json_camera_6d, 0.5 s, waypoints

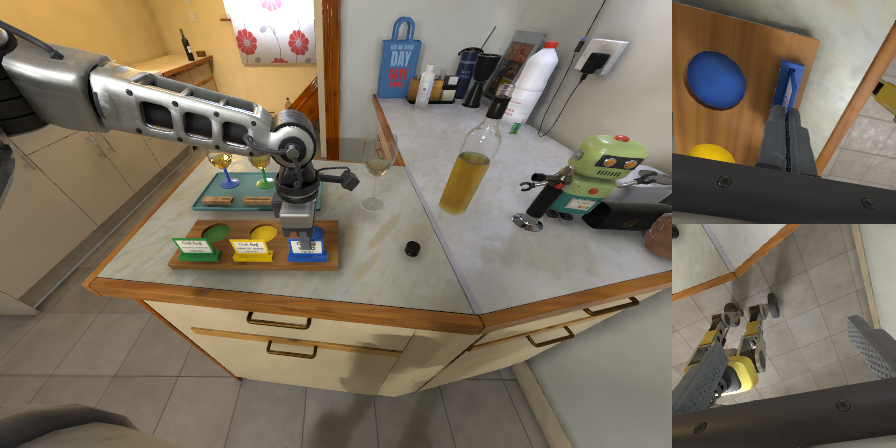R 394 -75 85, 0 72 69, 98 14 -14, 110. L -60 36 447, 0 72 69, -1 69 -72, 1. Base. Head 12 44. Camera 407, 0 -72 -69
{"right": {"position": [0.394, -0.075, 0.085], "rotation": [0.201, -0.677, 0.708, 0.980, 0.139, -0.145], "gripper": 0.110}, "left": {"position": [-0.060, 0.036, 0.447], "rotation": [1.000, 0.007, -0.003, -0.008, 0.692, -0.722], "gripper": 0.001}, "base": [0.000, 0.000, 0.000], "head": [0.202, 0.763]}

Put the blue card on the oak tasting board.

{"right": {"position": [0.394, -0.075, 0.085], "rotation": [0.201, -0.677, 0.708, 0.980, 0.139, -0.145], "gripper": 0.110}, "left": {"position": [-0.060, 0.036, 0.447], "rotation": [1.000, 0.006, -0.004, -0.007, 0.691, -0.722], "gripper": 0.027}, "base": [0.000, 0.000, 0.000], "head": [0.202, 0.762]}
